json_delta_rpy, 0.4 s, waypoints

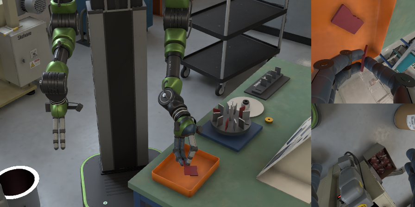R 397 -283 73, 27 -5 -96, 96 -9 27, 126, tips 0 -75 146, 12 74 147, -12 74 147. L 608 127 65, 70 -12 -70, 67 47 58, 0, tips 0 8 144, 12 -7 147, -12 -7 146. Base. Camera 1739 -213 1084, -82 17 -55, 21 98 0

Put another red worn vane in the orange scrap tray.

{"right": {"position": {"x": 0.1, "y": 0.2, "z": 0.0}, "index": {"index_x": 0.0, "index_y": -0.1, "index_z": 0.0}, "middle": {"middle_x": 0.0, "middle_y": -0.1, "middle_z": 0.0}}, "left": {"position": {"x": -0.4, "y": -0.5, "z": -16.4}, "rotation": {"roll": -0.1, "pitch": 0.0, "yaw": 0.0}, "thumb": {"thumb_x": 0.0, "thumb_y": -13.5, "thumb_z": -6.8}, "index": {"index_x": 0.0, "index_y": 11.2, "index_z": -5.5}, "middle": {"middle_x": 0.0, "middle_y": 12.0, "middle_z": -6.0}}, "base": {"forward": 0.1, "left": -0.1, "turn_left": 0.0}}
